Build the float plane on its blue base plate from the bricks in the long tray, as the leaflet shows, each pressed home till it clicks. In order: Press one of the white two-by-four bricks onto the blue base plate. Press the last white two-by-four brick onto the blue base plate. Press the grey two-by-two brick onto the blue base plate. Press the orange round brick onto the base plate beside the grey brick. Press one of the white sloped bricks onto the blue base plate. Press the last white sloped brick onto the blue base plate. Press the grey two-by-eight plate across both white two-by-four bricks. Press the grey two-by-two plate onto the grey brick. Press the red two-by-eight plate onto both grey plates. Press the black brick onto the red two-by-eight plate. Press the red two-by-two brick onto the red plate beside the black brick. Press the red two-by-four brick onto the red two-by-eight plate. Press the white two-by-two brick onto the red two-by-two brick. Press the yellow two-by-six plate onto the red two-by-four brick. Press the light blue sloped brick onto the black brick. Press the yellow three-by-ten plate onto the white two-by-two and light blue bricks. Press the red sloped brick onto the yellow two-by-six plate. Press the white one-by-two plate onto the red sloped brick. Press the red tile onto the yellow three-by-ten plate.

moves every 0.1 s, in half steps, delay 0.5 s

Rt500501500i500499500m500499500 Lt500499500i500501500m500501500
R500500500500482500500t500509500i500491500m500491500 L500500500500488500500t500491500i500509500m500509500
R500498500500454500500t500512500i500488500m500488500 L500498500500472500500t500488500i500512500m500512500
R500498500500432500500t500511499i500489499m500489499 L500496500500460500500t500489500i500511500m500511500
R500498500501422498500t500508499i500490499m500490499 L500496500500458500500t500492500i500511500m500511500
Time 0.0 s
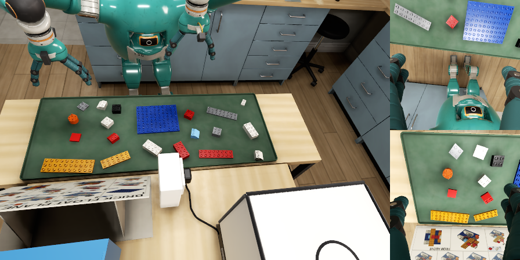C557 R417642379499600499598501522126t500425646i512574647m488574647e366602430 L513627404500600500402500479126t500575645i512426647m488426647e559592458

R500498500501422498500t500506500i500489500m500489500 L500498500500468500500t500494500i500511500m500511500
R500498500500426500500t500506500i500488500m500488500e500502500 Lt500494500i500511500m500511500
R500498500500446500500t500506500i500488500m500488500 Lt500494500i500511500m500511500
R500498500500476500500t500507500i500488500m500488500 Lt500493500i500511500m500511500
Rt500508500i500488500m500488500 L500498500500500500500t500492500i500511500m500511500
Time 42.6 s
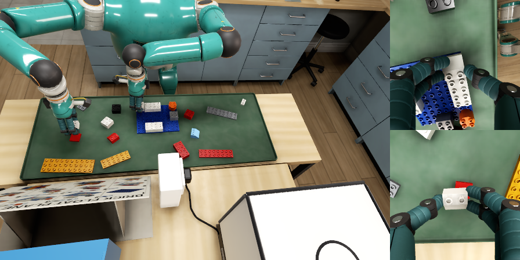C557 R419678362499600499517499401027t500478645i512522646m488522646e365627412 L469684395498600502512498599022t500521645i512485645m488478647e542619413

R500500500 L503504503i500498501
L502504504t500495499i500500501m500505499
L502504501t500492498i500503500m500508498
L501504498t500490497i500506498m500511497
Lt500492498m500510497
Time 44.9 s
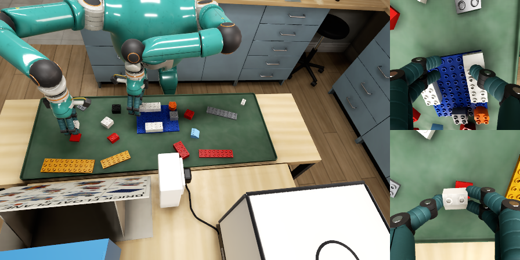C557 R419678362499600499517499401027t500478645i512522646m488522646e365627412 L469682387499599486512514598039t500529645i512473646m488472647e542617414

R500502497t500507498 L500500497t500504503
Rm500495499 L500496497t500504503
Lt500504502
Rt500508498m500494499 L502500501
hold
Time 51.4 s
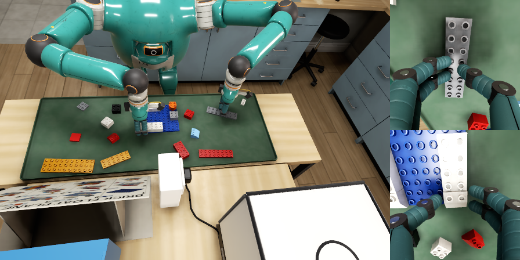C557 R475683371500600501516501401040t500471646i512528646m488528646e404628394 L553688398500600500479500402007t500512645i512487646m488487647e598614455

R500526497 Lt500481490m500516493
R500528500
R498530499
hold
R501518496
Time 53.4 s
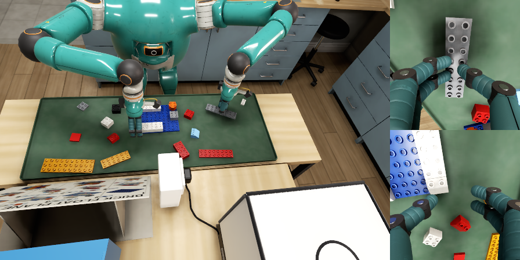C557 R469678367500599489505489401045t500468646i512529646m488530646e395625396 L548682397499600501462500407007t500512645i512487646m488487647e595611452

R397502548508530499500e411496569 L375500477499552502500
R402500545506528499500 L381502479500550500500
R409500543506524499500 L388502479500548500500
R423500535506522499500 L407502482499544502500
R440500526506522499500 L427504485499540502500e436508474
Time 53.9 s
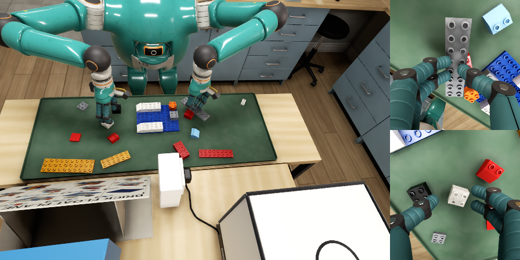C557 R441678379499600494479494402043t500469646i512529646m488530646e369623410 L517676391501600500424501435007t500512645i512487646m488487647e574607432

R466500516504516498500 L455504492499530502500
R487502507503508500500 L483502496
L498502499
R501500498
hold
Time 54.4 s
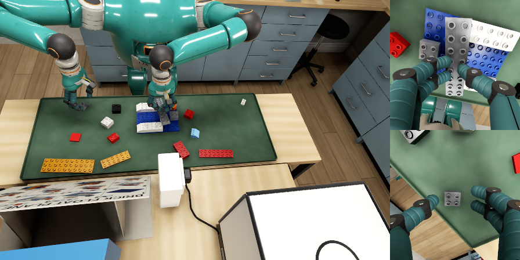C557 R417678390499600499456499410043t500469646i512529646m488530646e352623428 L488677385501600500403501475007t500512645i512487646m488487647e552609420

hold
R502510501t500505500i500496500m500496500 L501508498506502502500
R503522503499500502500 L503516497510504503500
R503528503t500505500i500496500m500496500 L503514497509502502500
R503528503t500505500i500496500m500496500
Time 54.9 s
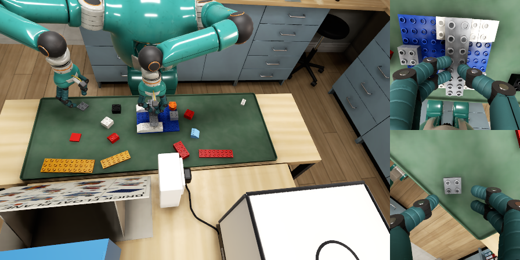C557 R414678392500600501451501413043t500469646i512529646m488530646e351623430 L484677385500600500401500484007t500512645i512487646m488487647e550609419

R502530504498500499500t500505500i500496500m500496500
R500532503i500496500m500496500
R500522500t500504499i500498500m500498500
Rt500513496i500491498m500491498
Rt500503499i500498500m500498500
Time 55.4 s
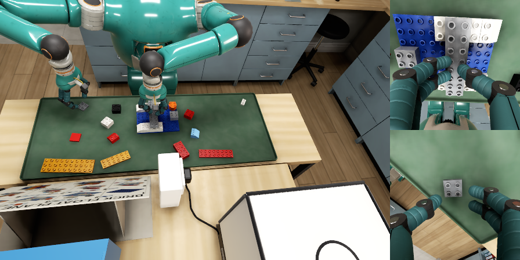C557 R415683392499600500451500413034t500474646i512526646m488526646e351624429 L484680384499600505401500485007t500512645i512487646m488487647e550612418

Rt500496501i500500501m500500501
Rt500499502i500499501m500499501
Ri500496501m500496501 L499504502
R500500500500500503500 L499508502500502500500
Rt500504500i500495500m500495500
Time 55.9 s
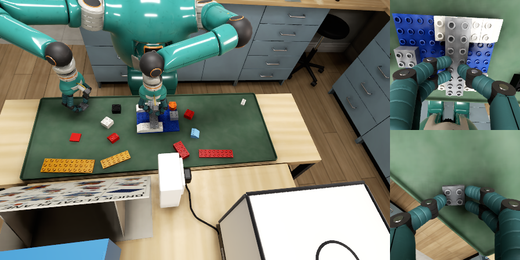C557 R415688392500600500451499413016t500485644i512518645m488518645e350625429 L484679384499600505401500485007t500512645i512487646m488487647e550612418

Rt500502500i500497500m500497500 L498504499
R500502500t500505498i500495498m500496498 L500504497
R502504501t500506498i500494498m500494498 L501504496
L504504498
L504504501
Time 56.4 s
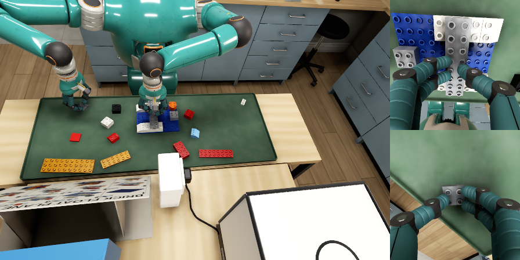C557 R415688392499600500451499413014t500484645i512516647m488516647e351626429 L484680385499600505401499486007t500512645i512487646m488487647e550612417

L503504503
L500504503
L502512501
L500520500
L501532498
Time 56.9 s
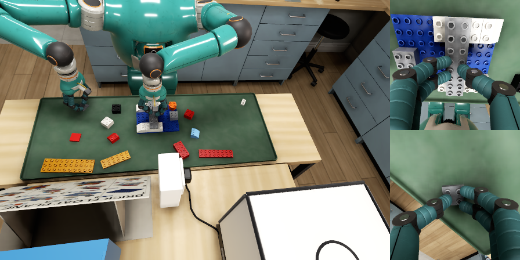C557 R415688392498600499451499413009t500487645i512515647m488513646e351626429 L484680384499600505401499486007t500512645i512487646m488488646e550612417

L503540500t500480490i500516494m500517493
L503536500t500479489i500516493m500518492
Rt500505498i500495498m500495498 L501534498t500476486i500518492m500520491
Rt500506498i500494498m500494498 L500520500t500474486i500519492
Rt500507497i500493498 L500506500t500473484i500520491m500522490
Rm500493498 L500502500t500472483i500521490
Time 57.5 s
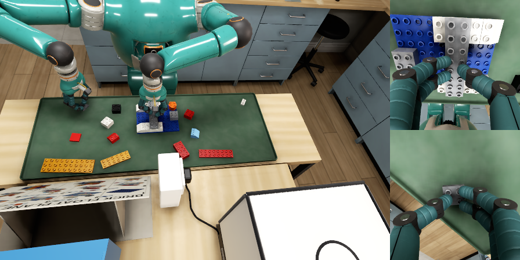C557 R415688393498600499451498413008t500488645i512513646m488513646e351625428 L484681384498600504401499486007t500512645i512487646m488487646e550613417

Rt500509496i500492497m500492497
Lt500472484i500521491
Rt500510496i500491497m500491497
R500502500t500511495i500491496m500491496 Lt500473484i500520491
R500488500500498500500t500512494i500490496m500490496 L500502500t500481489i500514494m500515493
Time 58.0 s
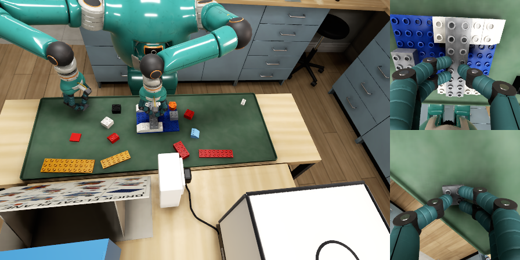C557 R415688393498600500451499413008t500488645i512513646m488513646e351626429 L484681384499600505401500486007t500512645i512487646m488488646e550613417

R506472499500496500500t500513494 L500500500t500496497i500502499m500502498
R527462498500492500500t500514493i500489495m500489495 L500498500t500508500i500493501m500493500
R552462496500488500500e534484461 L501494498500498500500t500510501i500491501m500491501
R577468493501484498500t500515493i500488495m500488495 L509480495500486500500t500510501i500491501m500491501
R593476493501482498500t500516492i500487495m500487495 L522466489500472500500t500504501i500496501m500496501
R602484495500482500500 L549470478499462502500t500501500i500499500e532480518
R606488493500480500500t500518491i500486494m500486494 L576486463497456500500e545486521
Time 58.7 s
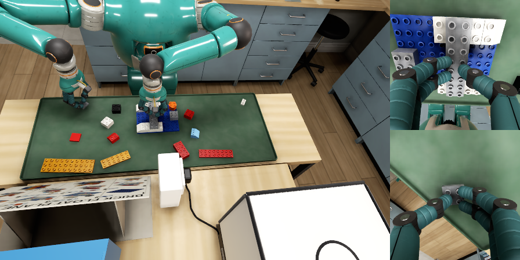C557 R418683393498600499454499411007t500488645i512512646m488512646e352625427 L484681384499600505401500486009t500513644i512487646m488487645e550613417

R609490492500480500500 L595494456498450499500
R607490494500478497500t500519490i500485493m500485493 L603494452498448499500
R606492493500478497500 L604494450498444499500
R606494493498478499500t500521489i500483492m500483492e598494461 L603494452498442499500
R607496494500478500500e599492469 L604494450500442497500
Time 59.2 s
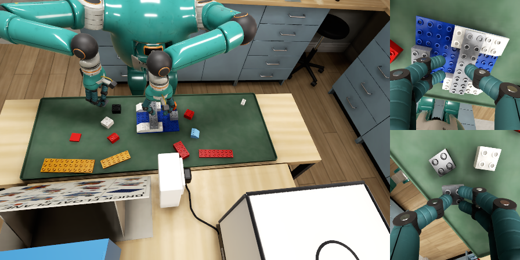C557 R442676391499600500469499405007t500488645i512512646m488512646e371622409 L494676380498600504408500461025t500522646i512479647m488479647e556610421

R607498494501480498500t500522488i500482492m500482492e602500475 L604494450500442497500
R604502491500480497500t500523487i500481491m500481491e602502482 L604494450498444496500
R602500492498480499500t500524487 L601492451498446496500
R595502494498480499500 L593494454500448497500
R585504494498482499500 L584496460500450497500
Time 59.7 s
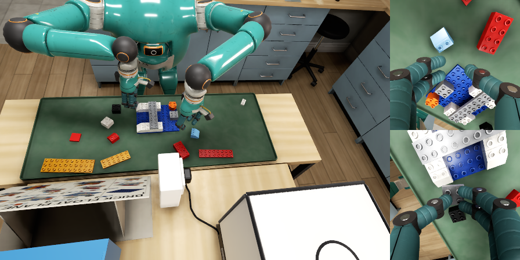C557 R471674389499600500489500401007t500488645i512512646m488512646e397621397 L522674366497600502440500420025t500522645i512479647m488479647e568611425

R566510494500484497500 L568496467500454497500
R548514498501486498500 L550498476500460497500
R524512499500490500500 L526498487498476499500
L507498495498492499500
R500500500498500499500
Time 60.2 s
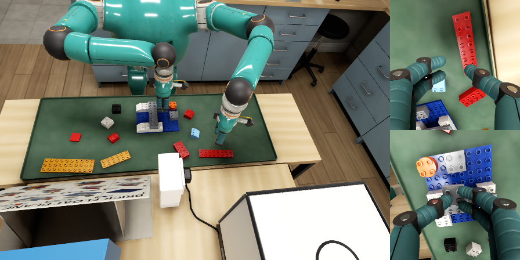C557 R497675387499600500507500400007t500488645i512512646m488512646e423622395 L548672354499600501486501401025t500522645i512479647m488479647e570614425

hold
R500502500
R499510502497500500500
R499516502496498499500
R499512502497498500500
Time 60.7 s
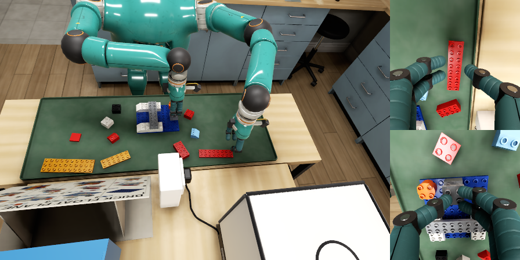C557 R504677387500600500515500401007t500488645i512512646m488512646e430624395 L555672350500600500506500400025t500522645i512479647m488479647e569616424

R500504500
hold
hold
R503504500502500501500
R506506499503502503500
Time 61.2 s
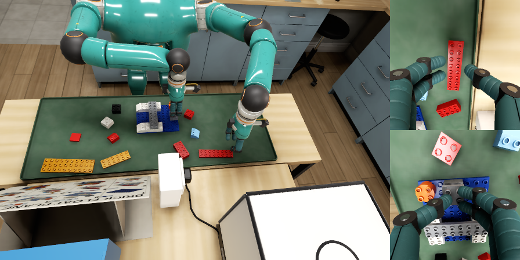C557 R504679387500600498515498401007t500488645i512512646m488512646e429625395 L555672350500600500505500400025t500522645i512479647m488479647e569616424

R502506501
R497504503
R494502501
R494502498
R498502496
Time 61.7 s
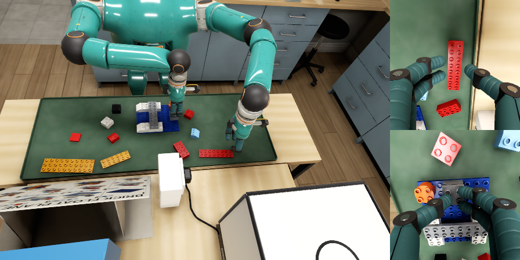C557 R504680387499600499515499401007t500488645i512512646m488512646e431625395 L554672350500600500505500400025t500522645i512479647m488479647e569615424

R503502497
R506502499
R504502501
R503508503
R499514502
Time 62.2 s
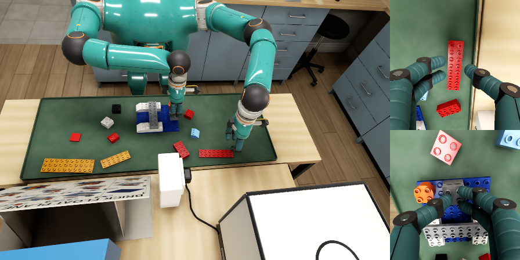C557 R504680387499600499514499401007t500488645i512512646m488512646e430625395 L555672350500600500505500400025t500522645i512479647m488479647e569616424

R499522502
R500528500
R502528501
R502526501t500525486i500480491m500480491 L501502498
R502516501
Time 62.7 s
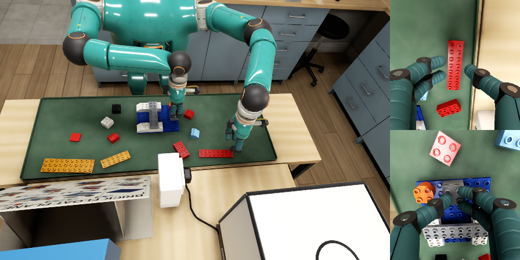C557 R504680387499600499514499401007t500488645i512512646m488512646e431626395 L554672350500600500505500400025t500522645i512479647m488479647e569615424

R502506501
R502504501
hold
L500500500
hold
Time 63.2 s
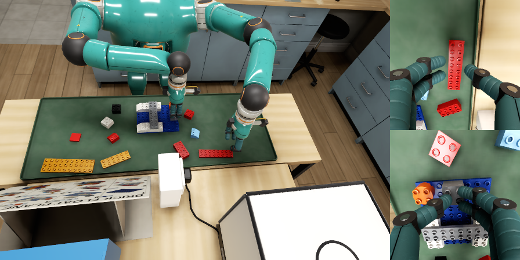C557 R504681387499600499514499401007t500487645i512512646m488512646e430626395 L554672351500600500505500400025t500522645i512479647m488479647e569616424

R500502503t500524486i500481491m500481491
Rt500515491i500489494m500489494
R502500501t500497498i500504499m500504499 L500502500
R500498500t500485501i500515501m500515501 L491506498
R497494500t500482501i500518501m500518501 L481512498
R487480500t500486502i500513501m500513501 L475516496
R470468502 L475516496
R438476504t500499500 L477516497
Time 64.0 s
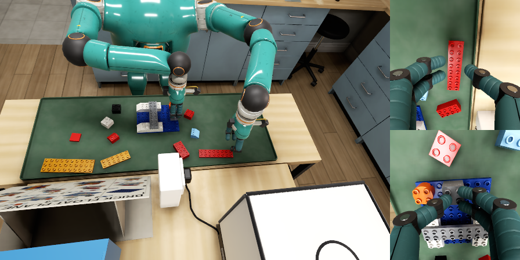C557 R504681387499600499514499401008t500487645i512512646m488512646e431626395 L555672350500600500505500400025t500522645i512479647m488479647e569616424

R408490506501500498500e404486498 L477516497
R388498508 L477516497
R381500507 L477514497
R380502509 L487510497
R381504507503502500500 L496504499
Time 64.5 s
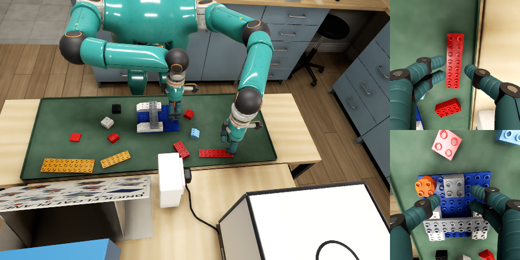C557 R500676387499600499514499401041t500470646i512528646m488528647e424624394 L549675349500600500505500400025t500522645i512479647m488479647e567617422

R388506508
R400510507e403502540
R419510505500500500500
R441508504
R468504502
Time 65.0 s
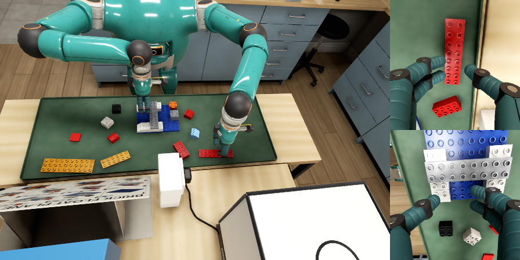C557 R469676389500600499514499401041t500471645i512529646m488529647e392624398 L545679349500600500505500400025t500522645i512479647m488479647e565618421

hold
hold
hold
R503520503502500501500 L501522506e506500502
R506540505 L500542510502500501500e510506503
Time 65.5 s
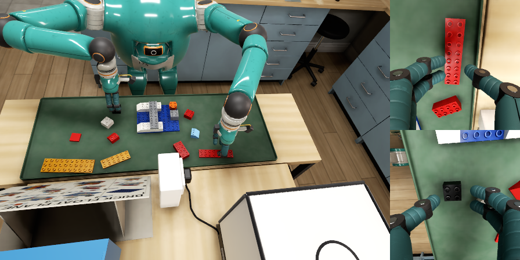C557 R447678391501600500513500401041t500471645i512529646m488529647e373624406 L545678349500600500505500400025t500522645i512479647m488479647e565618421

R506546505502500501500 L501548506
R503536503 L502538501
R500520500 L500520500
R500508500
hold
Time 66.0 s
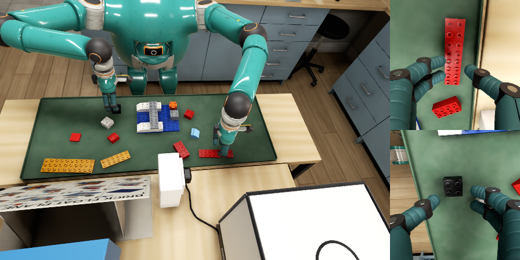C557 R447681391500600501514501401041t500471645i512529646m488529647e374626406 L545681350500600500505500400025t500522645i512479647m488479647e566619421

hold
R499500502499500502500t500504500i500496500m500496500 L500502500t500496500i500504500m500505500
R499500502497500503500t500505500i500495500m500495500 Lt500490500i500510500m500506500
Rm500495500 Lt500495500i500505500m500506500
Rt500505500i500495500m500495500 Lt500495500i500505500m500506500
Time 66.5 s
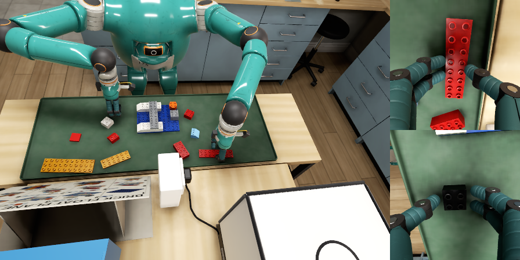C557 R448688392500600501514501401041t500471645i512529646m488529647e375628405 L545688350499600501505501400025t500522645i512479647m488479647e567621421

Rt500504500i500495500m500495500 L500502500t500494498i500505498m500505498
Rt500502500m500495500
Rt500506498i500496499m500495499 L500504500
Rt500519492i500486495m500486495 Lt500495498i500504499m500504499
Rt500530485i500478491m500477490 Li500504499m500504499
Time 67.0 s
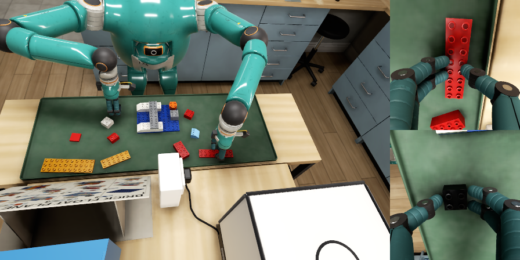C557 R447688392498600500514500401031t500475645i512524646m488524647e375628404 L545688350499600501505501400014t500516646i512485647m488484647e567621421

Rt500532484i500475490m500475489 Lt500495498i500505499
Rm500475489 L500502500t500494498m500505499
R500492500 L500486500t500493497i500506498m500505498
R500482500i500475489 L495466503
R500476497 L473452517498498499500t500491496i500507497m500506497
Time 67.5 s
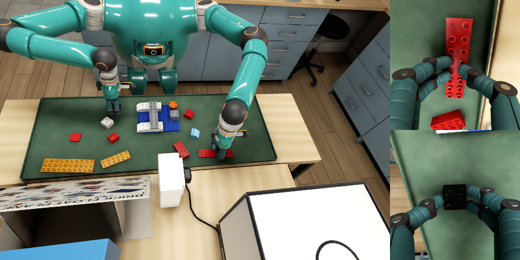C557 R447688392498600500514500401026t500478645i512522646m488521647e375628404 L544688350499600501505501400008t500513645i512487646m488487646e567621421

R497474495 L447450534498496499500t500490496i500508497m500507497
R493472489 L423462551500496500500m500508497
R490470484 L409478563500496500500t500489495i500509497
R485472477 L401486566500496500500t500488495m500509497
R480476474501498498500 L401488566500496500500t500487494i500510496e480464509
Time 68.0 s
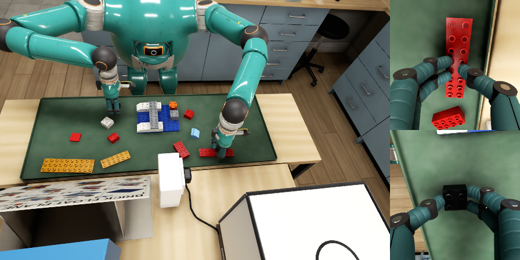C557 R448685392498600500514500401025t500479644i512521646m488521646e375627405 L543683351499600501506501400008t500513645i512488646m488488646e567617422

R478482467500498497500 L399492568502494501500t500486494i500511496m500510496e471466505
R476488466 L401496566502494501500
R478492470e491494508 L407500561500496500500t500485493i500512495m500511495
R481492472 L416500556500496500500t500484492i500513494m500512495
R484492475498498499500 L432502546t500483492
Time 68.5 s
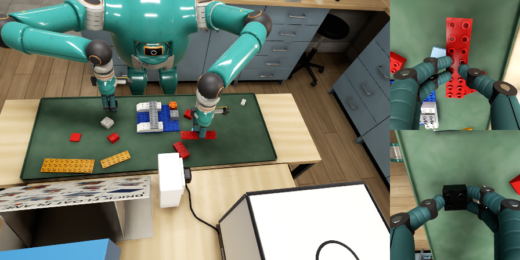C557 R445678388498600500514500401025t500479644i512521646m488521646e373625406 L521676366500600500509500400008t500512645i512488646m488488646e565607426

R486494479 L450506534502496501500
R492498488 L473506517
L492502507t500484492
R500500500
hold
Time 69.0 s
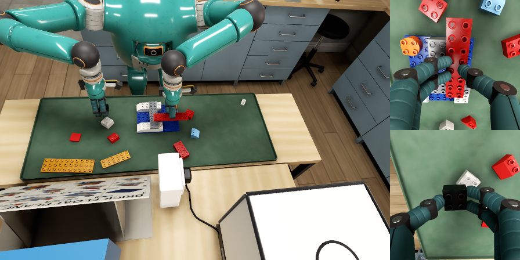C557 R439675379500600500515500401025t500479644i512521646m488521646e371624408 L496675383501600500514500401007t500512645i512488646m488488646e555601425

hold
L500508500502502501500
L502516501504504501500
hold
L502504501
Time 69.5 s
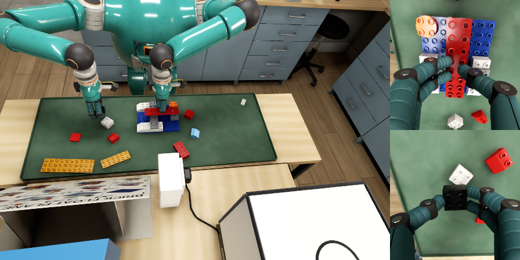C557 R438674377500600500515500401025t500479644i512521646m488521646e370624409 L492676386500600500515500401007t500512645i512488646m488488646e553601425

hold
L500500500
hold
L498504499
L497508500
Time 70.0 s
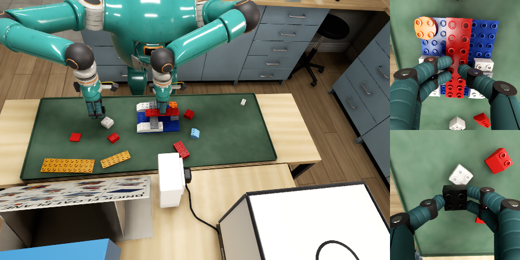C557 R438674377500600500515500401025t500479644i512521646m488521646e370624409 L492678386500600502514502401007t500512645i512488646m488488646e554602424

L498506499
L503504497
L504502498
L504502501t500482491i500515494m500514494
L502502504t500479489i500517493m500516493
L499504504t500477487i500519491m500518491
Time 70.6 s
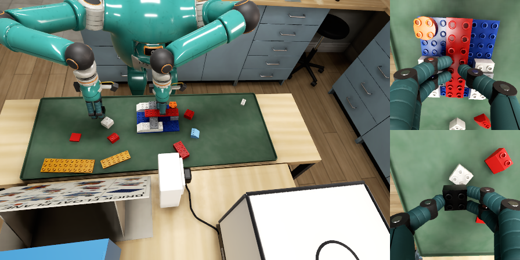C557 R438674377500600500515500401025t500479644i512521646m488521646e370624409 L492679386500600502514502401007t500512645i512488646m488488646e553602424

L497504503
L497504500i500518491m500517492
L498512499
L500520500500500500500
L500530500
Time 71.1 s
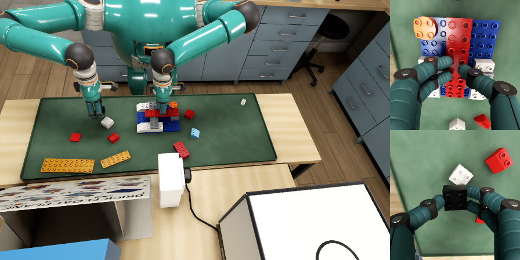C557 R438674377500600500515500401025t500479644i512521646m488521646e370624409 L492679386500600502514502401007t500513645i512488646m488488646e554602424

Rt500530485m500474488 L500540500t500475486i500520491m500519491
L500538500t500473484i500521490m500521490
L500534500t500471482i500523489m500523489
L500520500t500470482i500524489
L500508500
L500504500i500524488
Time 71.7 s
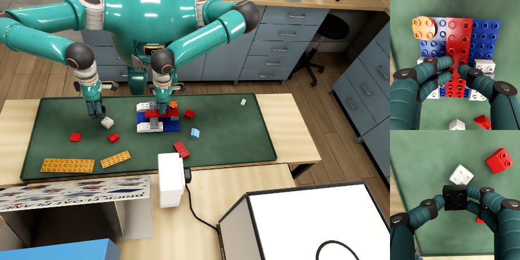C557 R438674378500600499515499401025t500479644i512521646m488521646e370624409 L492680386500600501514501401008t500513645i512488646m488488646e554603423

hold
hold
hold
L500502500i500523488
Lt500480489i500515493m500514493
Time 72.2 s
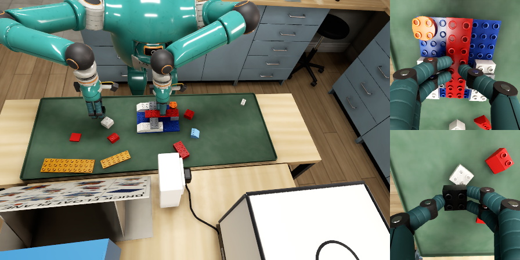C557 R438674377500600500515500401025t500479644i512521646m488521646e370625409 L492680386500600502514502401008t500513645i512488646m488488646e554603423

L500500500t500500498i500497499m500497499
R503500500 L502496501t500515501i500485501m500485501
R519500502 L510478503500508500500t500518501i500482501m500482501e507486511
R539498506 L525462504500518500500m500486501
R564498510 L559468509500524500500t500507500i500494500
R584498514499500502500 L592484513499528502500t500502500m500499500
R601498517e583490461 L613494516499532502500
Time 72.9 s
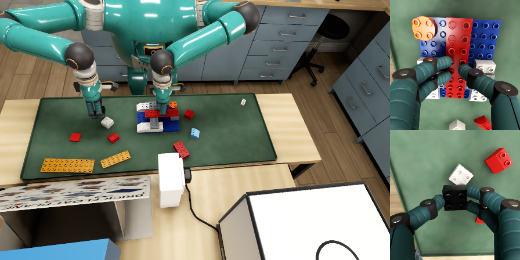C557 R438674377500600500515500401025t500479644i512521646m488521646e371624408 L492680387500600502514502401013t500515644i512485645m488485645e554603424

R610496519499500502500e594490463 L619494518498536499500
R606498518e596490470 L613494519498536499500t500499500
R596502515 L601494517500534500500
R577502513500500500500 L582494512500530500500
R557506509 L559496509500526500500
